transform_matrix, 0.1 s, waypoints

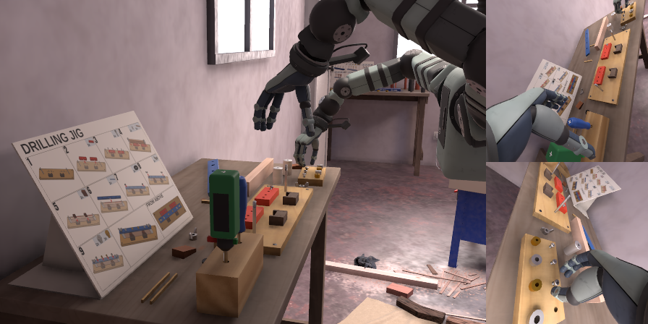R 484 -403 51, 0 0 -100, 66 75 0, 27, tips 13 20 105, 20 59 106, 6 59 105, -8 34 55. L 413 322 285, -1 0 -100, -86 51 1, 81, tips 13 10 103, 18 -89 104, 3 -89 105, -11 -90 102. Base. Camera 251 1181 432, 26 -94 -23, -96 -27 0
right matrix: -0.749 0.662 -0.004 0.484 0.662 0.749 0.001 -0.403 0.003 -0.002 -1.000 0.051; gripper: 0.027; thumb: 0.013 0.020 0.105; index: 0.020 0.059 0.106; middle: 0.006 0.059 0.105; ring: -0.008 0.034 0.055
left matrix: -0.506 -0.863 -0.007 0.413 -0.863 0.506 0.004 0.322 0.000 0.008 -1.000 0.285; gripper: 0.081; thumb: 0.013 0.010 0.103; index: 0.018 -0.089 0.104; middle: 0.003 -0.089 0.105; ring: -0.011 -0.090 0.102
base: 0.000 0.000 0.000

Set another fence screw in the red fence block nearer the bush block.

right matrix: -0.746 0.666 -0.005 0.485 0.666 0.746 0.002 -0.404 0.005 -0.002 -1.000 0.039; gripper: 0.015; thumb: 0.013 0.026 0.105; index: 0.020 0.052 0.106; middle: 0.006 0.053 0.105; ring: -0.008 0.034 0.054
left matrix: -0.492 -0.870 -0.006 0.413 -0.871 0.492 0.002 0.323 0.001 0.007 -1.000 0.285
